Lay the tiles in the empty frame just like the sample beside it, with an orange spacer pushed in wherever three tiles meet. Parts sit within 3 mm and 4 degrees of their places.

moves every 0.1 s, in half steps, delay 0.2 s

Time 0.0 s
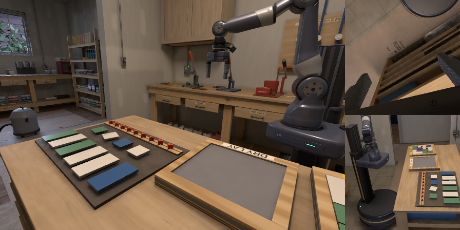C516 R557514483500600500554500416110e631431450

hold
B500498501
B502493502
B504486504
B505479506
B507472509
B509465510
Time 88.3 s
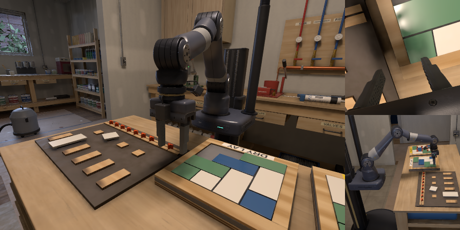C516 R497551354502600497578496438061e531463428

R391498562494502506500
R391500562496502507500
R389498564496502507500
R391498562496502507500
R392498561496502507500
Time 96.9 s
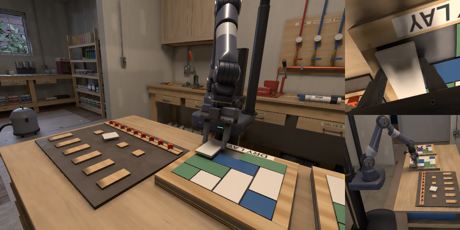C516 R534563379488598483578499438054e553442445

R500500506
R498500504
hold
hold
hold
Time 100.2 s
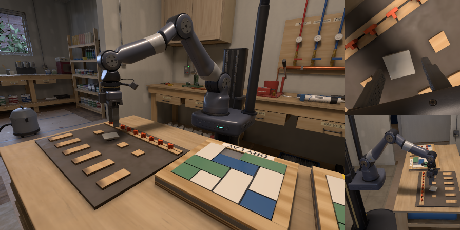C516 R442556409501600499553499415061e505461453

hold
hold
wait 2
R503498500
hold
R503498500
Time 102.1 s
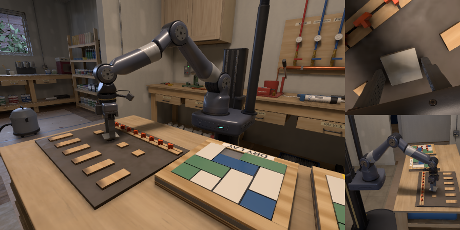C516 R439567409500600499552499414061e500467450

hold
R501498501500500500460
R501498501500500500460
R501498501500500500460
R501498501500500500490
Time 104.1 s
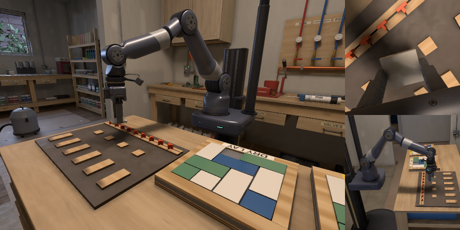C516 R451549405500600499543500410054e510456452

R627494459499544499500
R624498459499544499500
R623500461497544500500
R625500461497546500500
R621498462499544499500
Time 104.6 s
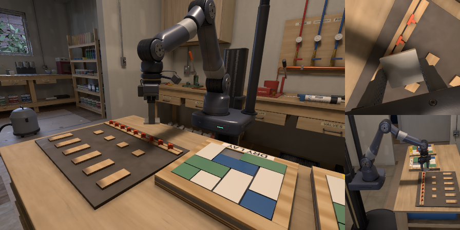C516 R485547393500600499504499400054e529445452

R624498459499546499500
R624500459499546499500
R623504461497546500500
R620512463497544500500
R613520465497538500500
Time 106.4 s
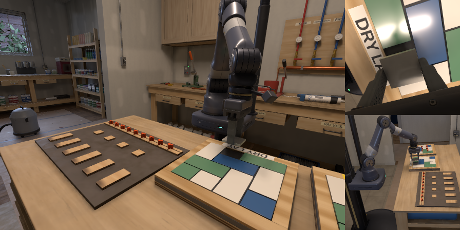C516 R547554373498600497438496422054e557444442

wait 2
R499510501
R500522500
R500528500
R499526501
R499524501
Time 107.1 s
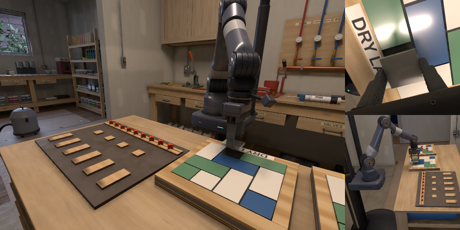C516 R547558373498600497438497422054e556445440

R499520501
R500516503
R500510503
R500506503
R501502504
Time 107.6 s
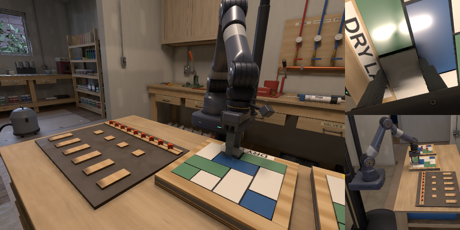C516 R547564373498600497438496422054e556448437

hold
hold
hold
R499498501500502500510
R499498501500502500507
R500498503500500500500
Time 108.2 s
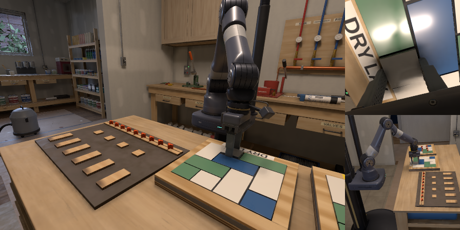C516 R547565373498600497438496422054e556448436

hold
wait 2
R499490501
R497476503
R490456510
R475442518500498500500
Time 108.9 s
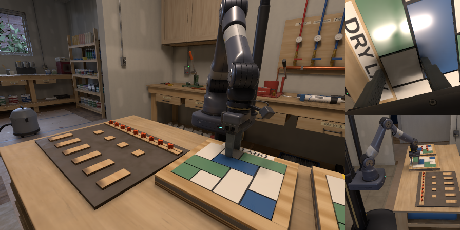C516 R547564373498600497437497422061e556448437

R445440535500492500500
R417450554500484500469
R399470565500472500500
R392486572500462500500
R389496572503454500500
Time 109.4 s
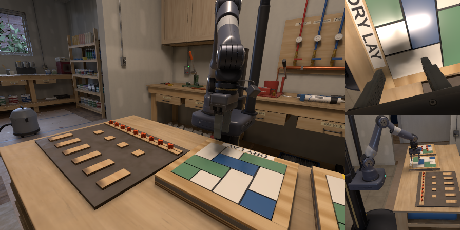C516 R536551380498600497442496418061e552441448

R389498572503450500500
R391500571501448501500
R391500571501448501500
R391500571501448501500
R389500572501448501500
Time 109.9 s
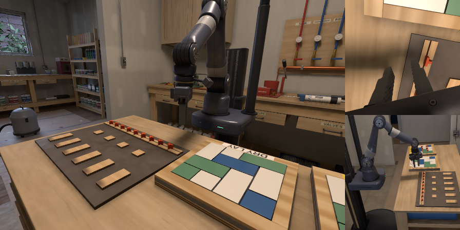C516 R506549399500600497482497402030e541438458

R391500571501448501500
R392500569503448500500
R389500569503448503500
R391502571503450503500
R392508569501450501500
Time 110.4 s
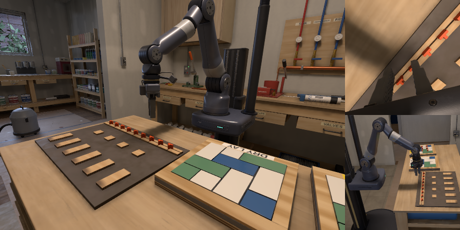C516 R476549418501600498530498405030e528440463

R392514569501450501500
R401522564501458501500
R412526556501468501500
R432526542500480503500
R458522529500490503500
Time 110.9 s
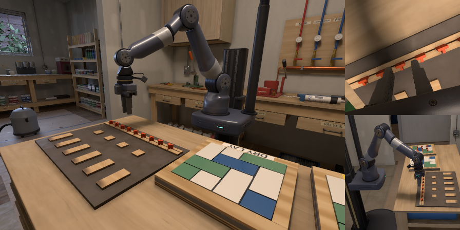C516 R447552437501600499569498427030e511448468

R481510512
R496502504
hold
hold
hold
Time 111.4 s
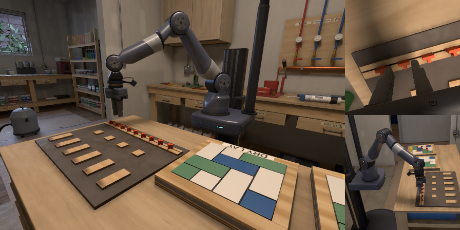C516 R436557444500600499576499435030e504454470

hold
R504498499
hold
hold
R503500500
hold
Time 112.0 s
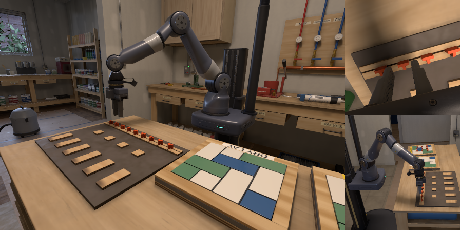C516 R436557444500600499576500435030e504453469

hold
R496510496
R490522493
R493528493
R497530497
R499528499
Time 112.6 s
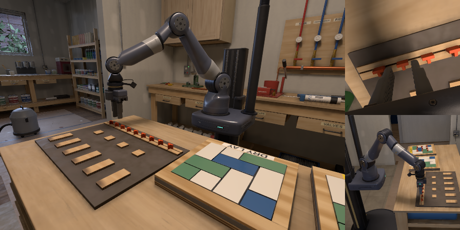C516 R435559442500600499576499435030e502455468

R500524500
R501516501
R501510501
hold
hold
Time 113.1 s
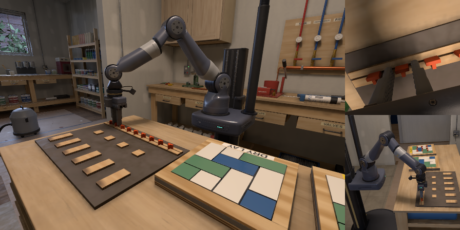C516 R435566442500600499576499435030e499459467

R501498501500500500470
hold
hold
hold
hold
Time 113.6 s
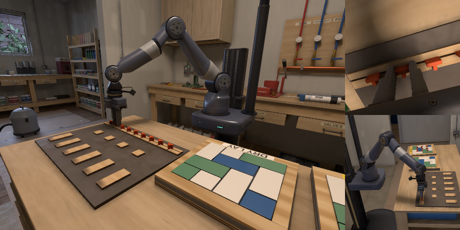C516 R435567442500600499576499435022e499459467

hold
R503496500
R503492500
R501486501
R501480499
R506464497
R513446493
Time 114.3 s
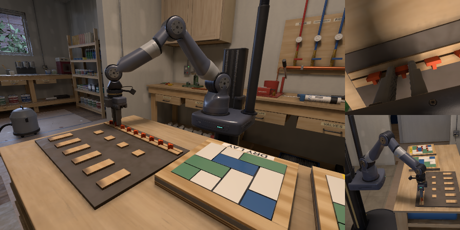C516 R435566442500600500576499435021e500458467

R535434478500492500500
R559434460500480500500
R579450447500464500500
R589472440501448499500
R595488437501430499500
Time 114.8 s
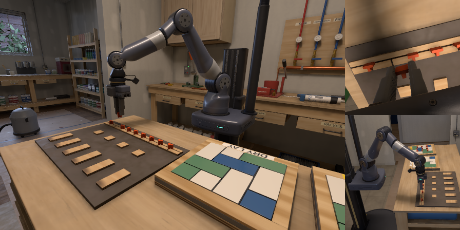C516 R442552437500600499580500440021e509450467

R595496437499418499500
R595498435499412499500
R595500435500412500500
R596500433500410500500
R595498435499410499500
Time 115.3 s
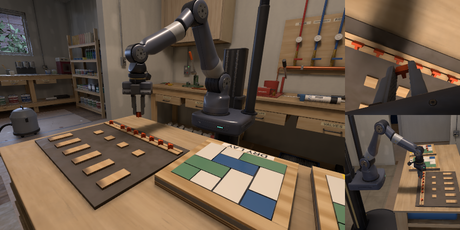C516 R468548419500600500600500504021e524443462

R592498437499412499500
R594500436499412499500
R595500435500410500500
R594498436500412500500
R594498436499412499500
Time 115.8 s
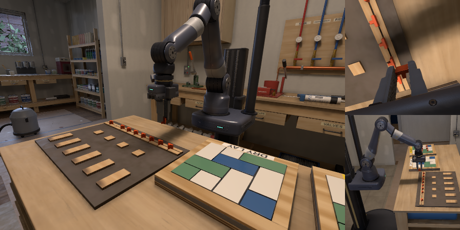C516 R494548400500600500562500579021e535441456

R594500436499412499500
R592502437499412499500
R594504436500410500500
R592508437500416500500
R591514436499422499500
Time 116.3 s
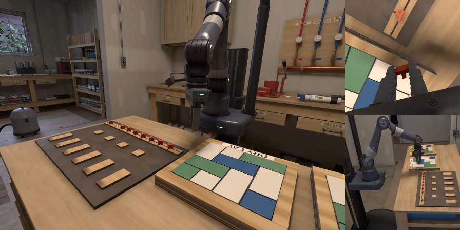C516 R520548382500600500481500598021e545442448

R584522443499438499500
R571524452499456499500
R550520466499474499500
R532516478499490499500
R516508491500496500500
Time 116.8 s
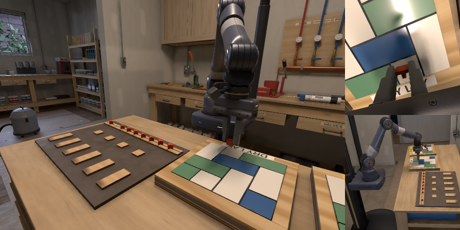C516 R544553365500600500425500566021e554448436

hold
hold
hold
hold
hold
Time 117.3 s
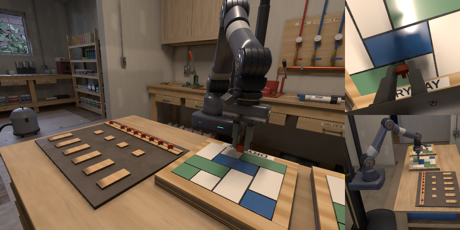C516 R549555362500600500422500562021e556451433

R498500504
R497500506
R496498504
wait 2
R500498503
R500506503
R501522501
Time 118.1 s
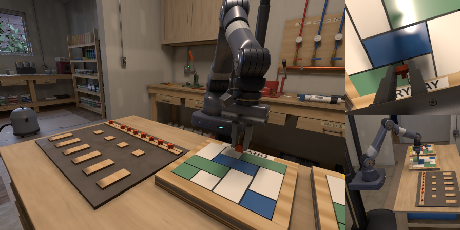C516 R548556363500600500422500562021e556451433

R501528501
R500522503
R500512503
R500508503
R500506503
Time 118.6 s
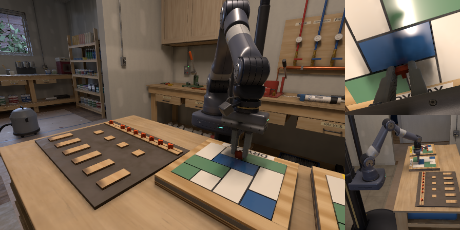C516 R548561363500600500422500562021e556452431

hold
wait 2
R498500504
R498502504
R499504501
R499504501
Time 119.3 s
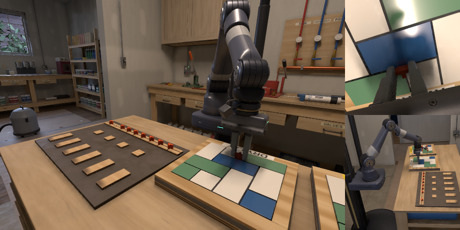C516 R548562363500600500422500562021e556453430

hold
hold
R500502503500500500510
R500502503500500500509
hold
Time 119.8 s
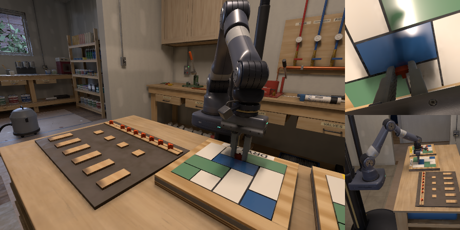C516 R548563363500600500422500562021e556453430

hold
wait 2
R499482501
R497468503
R494462506
R488460511500502500500
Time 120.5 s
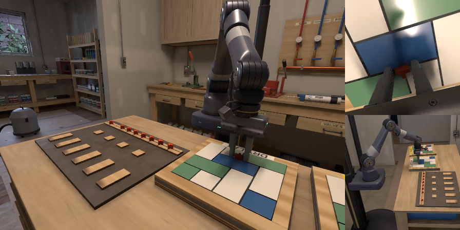C516 R548562363500600500422500562030e556453430

R473458521500510500500
R454460533500520500500
R441470542500536500500
R431480549500552500500
R428488552500570500500
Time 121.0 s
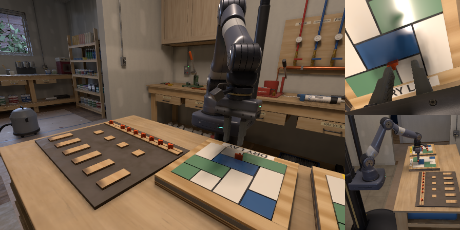C516 R542552367500600500427500568030e554448437

R426494553500584500500
R427498550500588500500
R427498550500588500500
R427498550500590500500
R427498550501590501500
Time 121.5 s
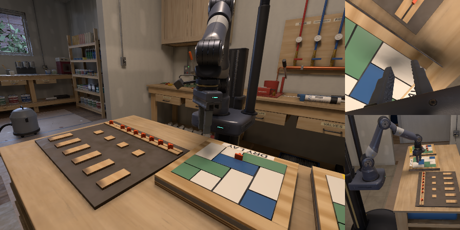C516 R523549380500600500486500599030e546443446

R427498550501590501500
R428498552500590500500
R426500553500590500500
R428500552500588500500
R428500549501590501500
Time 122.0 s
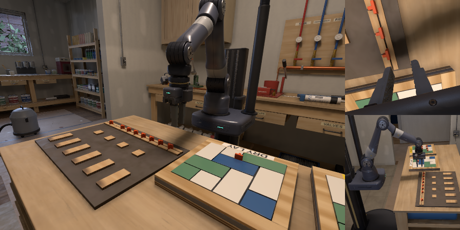C516 R503549394501600500566500575030e538441453

R428502549501590501500
R427506550500590500500
R429508551500588500500
R431512549500584500500
R435516545501578501500
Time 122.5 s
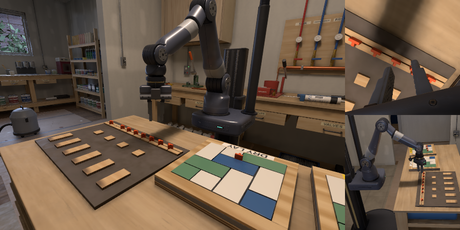C516 R482550407501600500600499499030e530442457

R445520538501562501500
R455520531499546501500
R470518523500526500500
R481512515500510500500
R491506508
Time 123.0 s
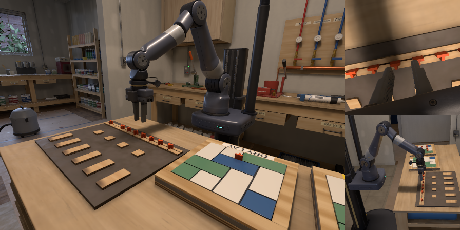C516 R466555418501600499579499438030e520446460

hold
R500498500501500501500
hold
hold
R501500501
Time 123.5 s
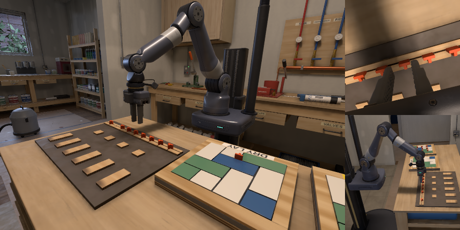C516 R463556420500600500576499435030e518447460

hold
R503500500
R504500499
hold
hold
hold
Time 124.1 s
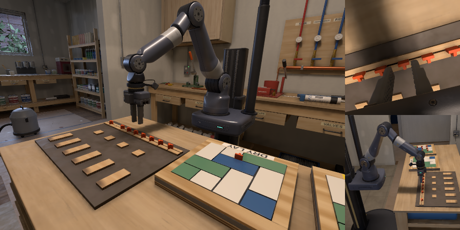C516 R464557420500600500576500435030e518447460

R496510498
R492522494
R494528494
R497530497
R500530500
R501526501
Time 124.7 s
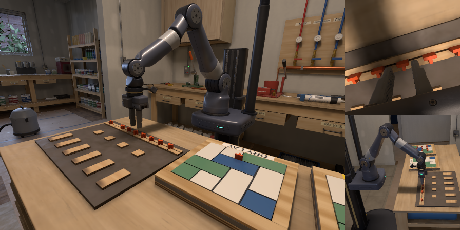C516 R462562419500600500576500435030e516449458

R501516501
R501508501
hold
R501500501
R501500501500500500470
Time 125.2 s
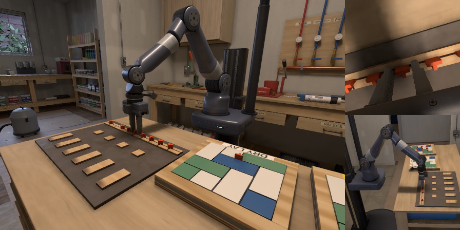C516 R462567418500600500576500435030e513452456

hold
hold
hold
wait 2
R499494501
R499490501
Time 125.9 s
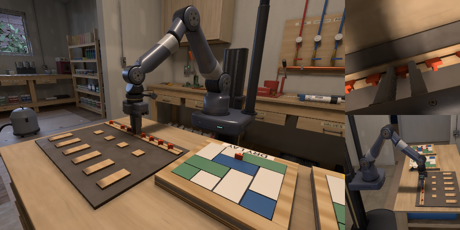C516 R462567418500600500576500435021e513452456

R501488501
R503482500
R509460497
R519438491
R547430472
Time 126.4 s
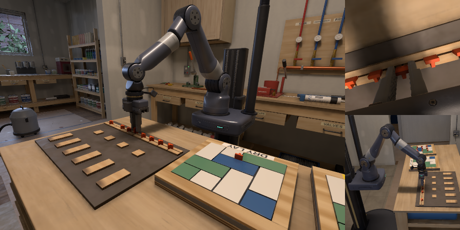C516 R462563418500600500576500434021e514451457

R576436452
R596458439
R605480433
R608494431499498499500
R609498429
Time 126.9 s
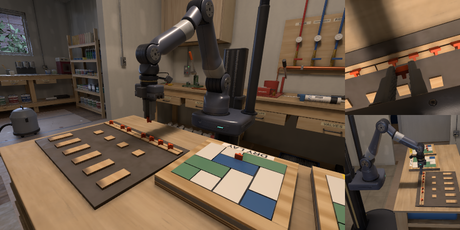C516 R481549406500600500576500435021e528443458

R611498428499498499500
R611498428
R608500431499498499500
R608500431
R609500429499498499500
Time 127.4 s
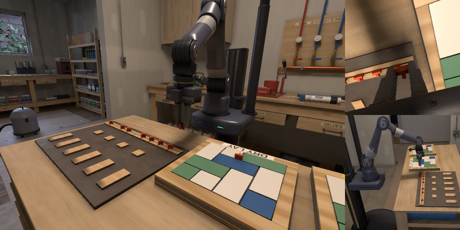C516 R511548386500600500577500436021e541442450

R609500429
R611506428499498499500
R606512432
R596520436500498500500
R588526444
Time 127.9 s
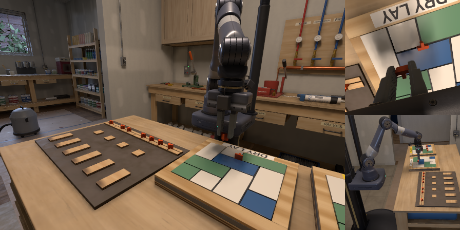C516 R542549366500600500578500437021e552446440

R563526459
R540520476
R519510488
R506502497
R500500503499500499500
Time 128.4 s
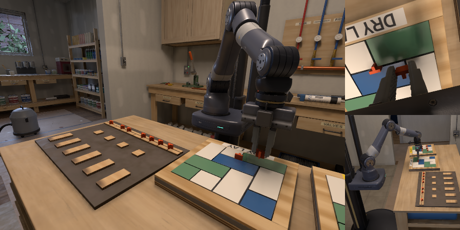C516 R560556354500600500578500438021e561455428

hold
R497500503
R497514503
R497528503
R499524501
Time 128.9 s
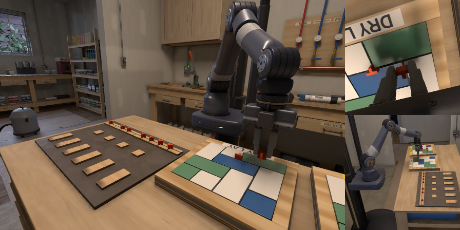C516 R560556354501600499578499438021e561455428

R499514501
R500508503
R500506503
R500504503
hold
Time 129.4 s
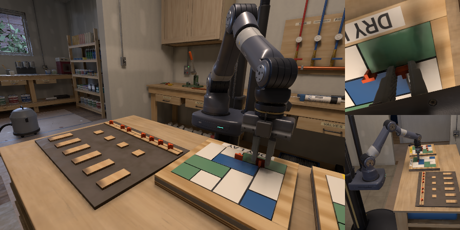C516 R560562354501600500578499438021e561457426

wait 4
R497496503
hold
hold
hold
R501500501
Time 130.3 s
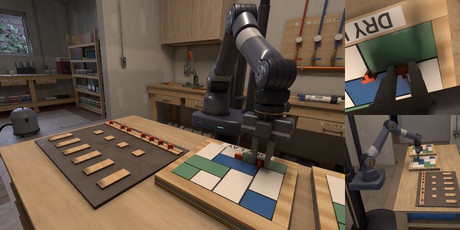C516 R560562354501600500578499438021e561457426

R501502501
R501504501
R500504503
hold
hold
R500500503500500500510
